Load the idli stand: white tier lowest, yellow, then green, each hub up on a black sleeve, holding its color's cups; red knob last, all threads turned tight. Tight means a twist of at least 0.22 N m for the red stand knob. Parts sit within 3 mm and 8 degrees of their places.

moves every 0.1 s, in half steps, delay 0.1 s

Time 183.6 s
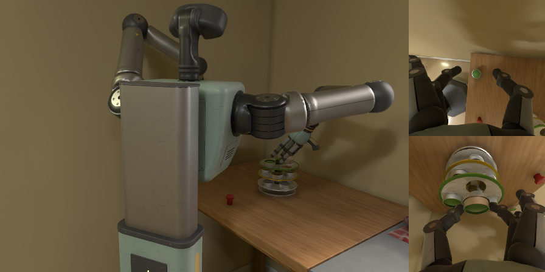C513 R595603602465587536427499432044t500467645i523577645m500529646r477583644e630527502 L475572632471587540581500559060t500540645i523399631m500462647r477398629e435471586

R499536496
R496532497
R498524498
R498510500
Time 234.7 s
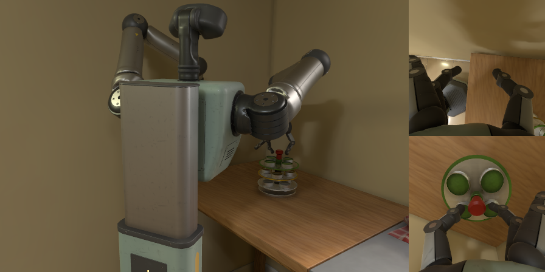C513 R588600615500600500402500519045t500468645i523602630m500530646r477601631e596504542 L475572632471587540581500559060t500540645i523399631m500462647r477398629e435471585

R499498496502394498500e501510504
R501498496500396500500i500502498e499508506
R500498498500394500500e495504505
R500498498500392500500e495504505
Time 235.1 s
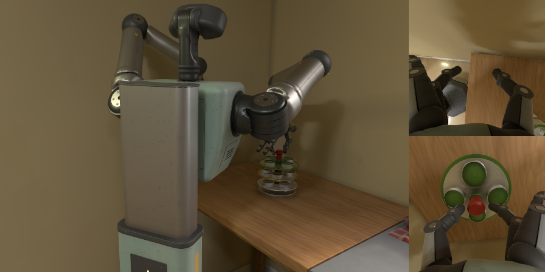C513 R588600614500600500418500442045t500468645i523601631m500530646r477601631e597504542 L475572632471587540581500559060t500540645i523399631m500462647r477398629e435471585

R501498496500392500500
R501498496502394500500e497502506
R498498498502394500500e503512505
R500498498502394500500
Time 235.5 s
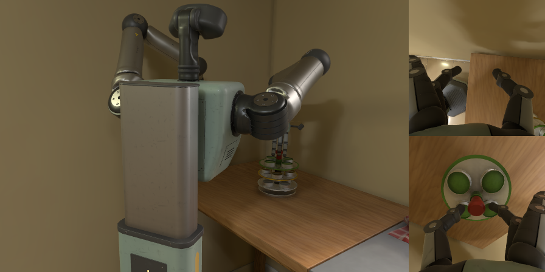C513 R588600614500600500495500400045t500468645i523601631m500530646r477601631e597504542 L475572632471587540581500559060t500540645i523399631m500462647r477398629e435471585

R500500498502394500500e495502505
R498498498500394498500e495504505
R500498498500392498500e497506506
R500498498502392500500e501508504
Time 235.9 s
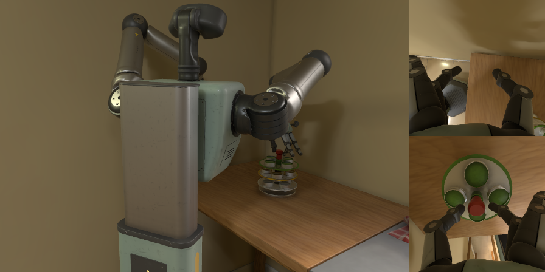C513 R588600614500600500560500420045t500468645i523601631m500530646r477601631e597504542 L475572632471587540581500559060t500540645i523399631m500462647r477398629e435471586

R500500498502394500500
R500500498500394500500
R498496498500402500500
R498496498500438500500
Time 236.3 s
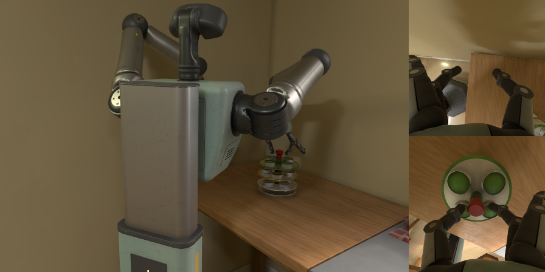C513 R589601614500600500600500498045t500468645i523601631m500530646r477601631e595501542 L475572632471587540581500559060t500540645i523399631m500462647r477398629e435471586

hold
hold
R500498498502500500500
hold
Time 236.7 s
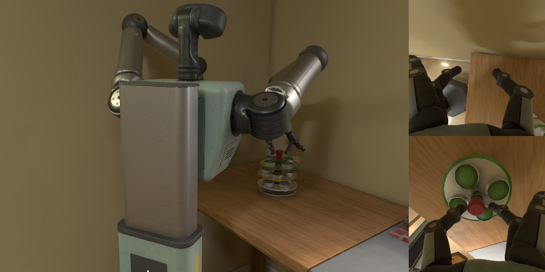C513 R588600614500600499599500516045t500468645i523601631m500530646r477601631e594500542 L475572632471587540581500559060t500540645i523399631m500462647r477398629e435471586

hold
hold
hold
R498498498498500500500t500504500i500502498m500497500r500502498
Rt500507500m500494500
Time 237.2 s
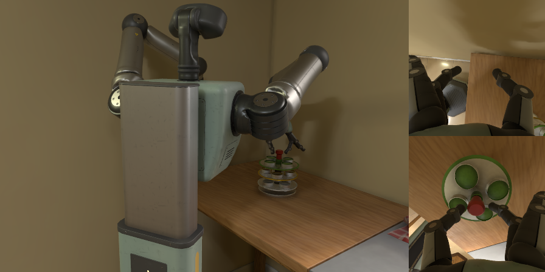C513 R588600614500600500599500517045t500468645i523601631m500530646r477601631e594500542 L475572632471587540581500559060t500540645i523399631m500462647r477398629e435471586

Rt500510500m500490500
Rt500511500m500489500
Rt500502499i500502498m500498499
R500498498t500510496i500500499m500485494r500500499
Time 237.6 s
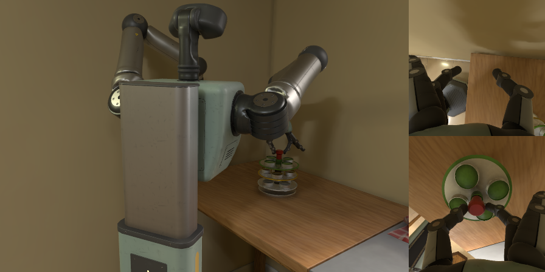C513 R588600614500600499599500517030t500475646i523600631m500523647r477600631e594500543 L475572632471587540581500559060t500540645i523399631m500462647r477398629e435471586

Rt500519492i500497502m500472487r500497502
R500498498500506500500t500524490i500495504m500466483r500495504
R500498498500532500500i500495504r500495504
R500498498500562500500t500525490i500496503m500466483r500496503
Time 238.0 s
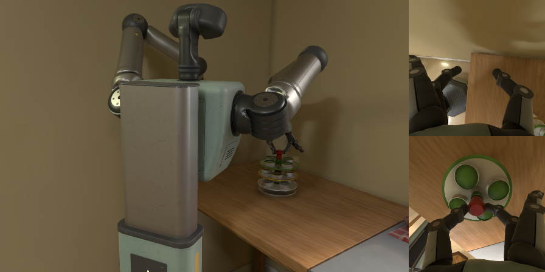C513 R588600614500600499599500512027t500476644i523593637m500521645r477593637e594501543 L475572632471587540581500559060t500540645i523399631m500462647r477398629e435471586

R500498498500586500500
R498498498500600498500i500498501r500498501
R498498498500604498500
R498498498500602500500i500498501m500465483r500498501
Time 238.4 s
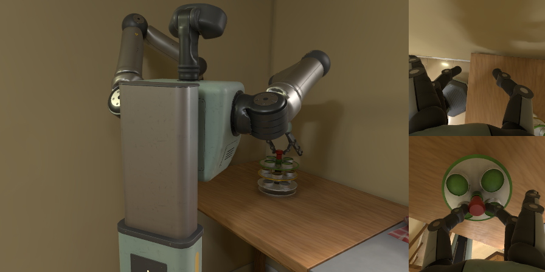C513 R588601614500600499590500457027t500476644i523590639m500521645r477590639e597505543 L475572632471587540581500559060t500540645i523399631m500462647r477398629e435471586

R500498498500578500500i500496502r500496502
R498498498500550500500i500495503r500495503
R498498498500538500500
R498498498500536500500i500495502r500495502e493500505
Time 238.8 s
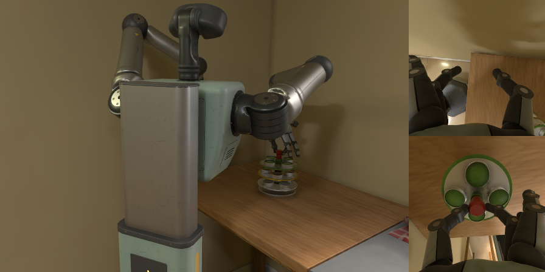C513 R588601614500600499548500412027t500477644i523585642m500522646r477585642e599509543 L475572632471587540581500559060t500540645i523399631m500462647r477398629e435471586

R498498498500534500500
R498498498500540500500e493500507
R498498498500564500500i500496502r500496502
R498498498500590500500e497504506
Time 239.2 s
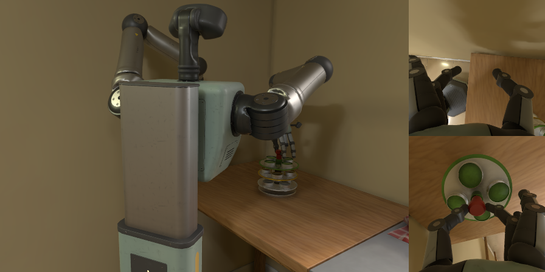C513 R588601614500600499525499403027t500477644i523581643m500522646r477581643e599508543 L475572632471587540581500559060t500540645i523399631m500462647r477398629e435471585

R498498498498604500500e494498503
R498498498498608500500e493502507
R498498498500606500500e495502505
R496498497500606498500
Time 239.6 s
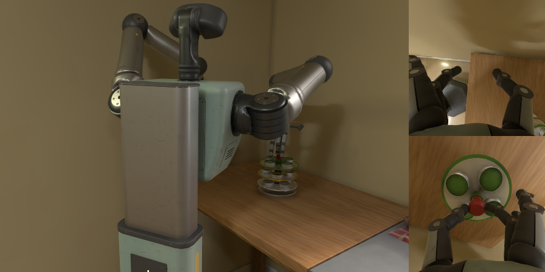C513 R588601614500600499454499411027t500477644i523578645m500522646r477578645e599509543 L475572632471587540581500559060t500540645i523399631m500462647r477398629e435471586

R496498497498606498500e493504507
R498498500500608500500e493500507
R498498500500608500500e495500503
R498498500500600500500e495504505
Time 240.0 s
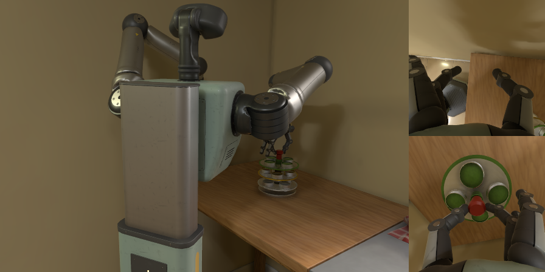C513 R588601614500600499404500471027t500477644i523578645m500522646r477578645e599509543 L475572632471587540581500559060t500540645i523399631m500462647r477398629e435471586

R498498500500562500500
R498498500500522500500
hold
hold
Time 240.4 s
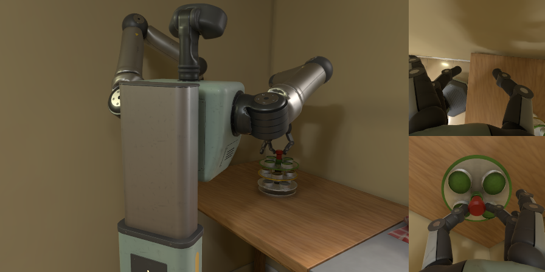C513 R588601614500600499402500519027t500477644i523578645m500521646r477578645e599509543 L475572632471587540581500559060t500540645i523399631m500462647r477398629e435471586

R498498500500516500500
R498498500500532500500
R498498500500538500500e494494501
R498498500500538500500
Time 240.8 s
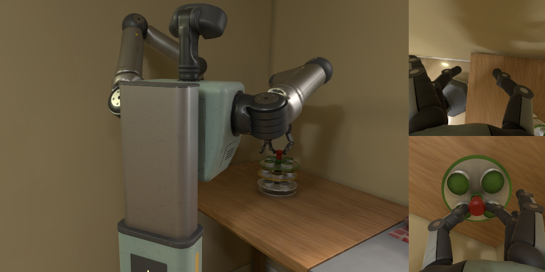C513 R588601614500600499406500534027t500477644i523578645m500521646r477578645e599509543 L475572632471587540581500559060t500540645i523399631m500462647r477398629e435471586

R496498499500538500500
R498498500500538500500
R498498500500538500500e495500503
R498498500500538500500e492490501
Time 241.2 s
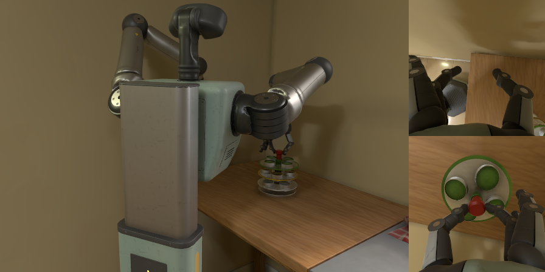C513 R588601614500600499420501559027t500477644i523578645m500521646r477578645e599509543 L475572632471587540581500559060t500540645i523399631m500462647r477398629e435471586

R498498500500538500500
R496498499500540500500
R498498500500540500500
R498498500500538500500e494498503
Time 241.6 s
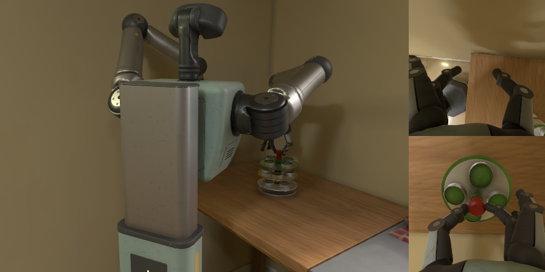C513 R588601614500600499440501580027t500477644i523578645m500521646r477578645e599510543 L475572632471587540581500559060t500540645i523399631m500462647r477398629e435471586

R498498500500538498500
R498498500500538498500e495500503
R498498500500540500500
R498498500500538500500
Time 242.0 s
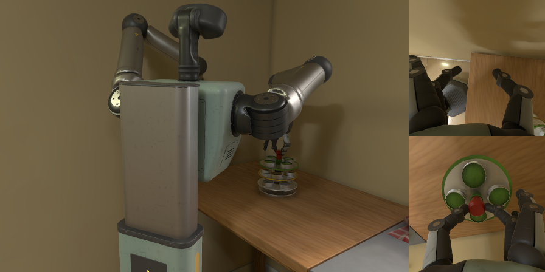C513 R588601614500600499465501594027t500476644i523578645m500521646r477578645e599509543 L475572632471587540581500559060t500540645i523399631m500462647r477398629e435471586

R498496500500528500500
R498496500500518500500
R498498500500514500500e495502503
R498498500500514500500
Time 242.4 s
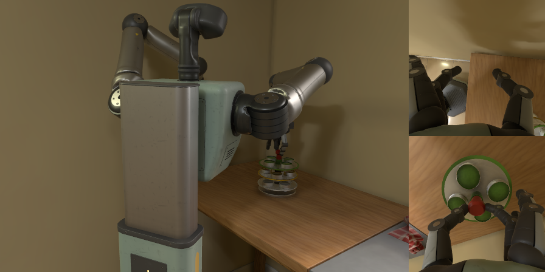C513 R588601614500600499482501598027t500476644i523578645m500521646r477578645e599510544 L475572632471587540581500559060t500540645i523399631m500462647r477398629e435471586

R496496499500514500500e492492503
R498498500500514500500
hold
hold
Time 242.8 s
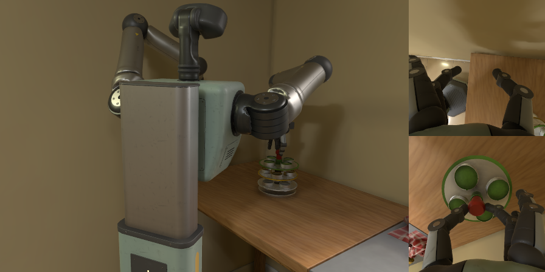C513 R588601614500600499492501600027t500476644i523578645m500521646r477578645e598509543 L475572632471587540581500559060t500540645i523399631m500462647r477398629e435471586

R496498497502502500500t500519493m500473489
R496498497504502501500t500506498m500490497
Rt500499500m500500501
Rm500501500
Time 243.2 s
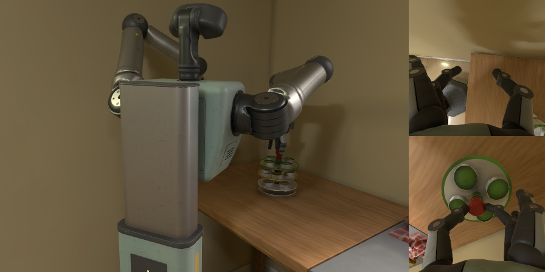C513 R588601614500600500493500600028t500476644i523578645m500521646r477578645e599509543 L475572632471587540581500559060t500540645i523399631m500462647r477398629e436471586

hold
R498496498t500500499m500500499
R500486498t500498500m500502500
R499472496500498500500t500493500i500508496m500507500r500508496
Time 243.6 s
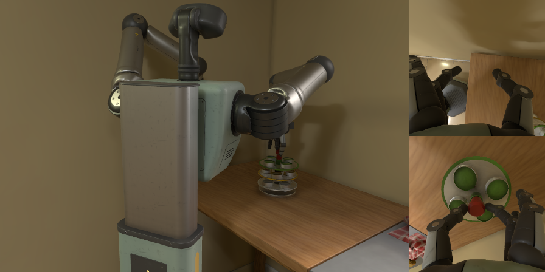C513 R588600614500600500493500600032t500474644i523578645m500523646r477578645e600508542 L475572632471587540581500559060t500540645i523399631m500462647r477398629e435471586

R491462481500492500500t500488500i500514492m500511500r500514492
R481460461500482498500t500487500i500514492m500513500r500514492e508466475
R471468435500468498500t500488500i500513491m500512500r500513491e520466460
R463480416500458500500t500491500i500512492m500510500r500512492e531474450
